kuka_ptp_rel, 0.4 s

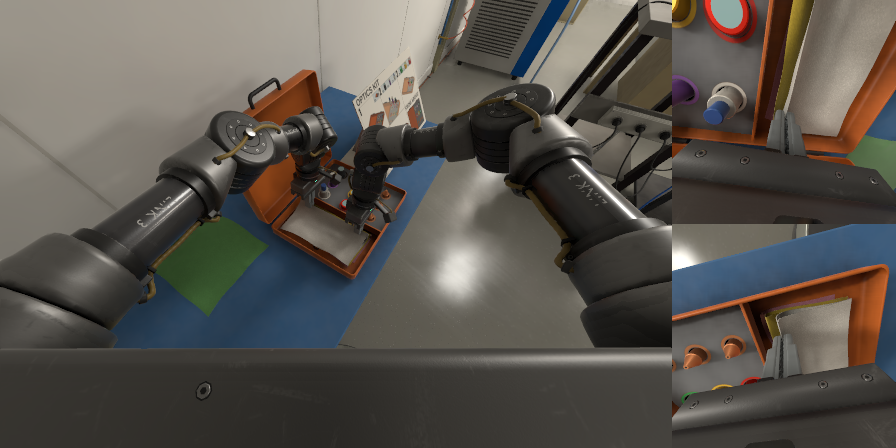R joints 85 5 -119 78 -59 6 107, 516 -69 49, -8 5 -100, -84 54 10, 2. L joints 81 -12 -132 32 -65 29 -161, 615 85 48, -9 6 -99, -84 54 10, 2. Torso joints 811. Base. Head 0 57. Camera 120 0 693, 54 0 -84, 0 -100 0

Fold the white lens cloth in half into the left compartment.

R: PTP_REL {A1 -0.03, A2 -0.11, A3 -0.01, A4 -0.34, A5 -0.07, A6 0.36, A7 -0.20}
R: GRIP(20.1)
L: PTP_REL {A1 -0.06, A2 0.02, A3 -0.09, A4 -0.23, A5 0.02, A6 0.29, A7 -0.09}
L: GRIP(23.0)
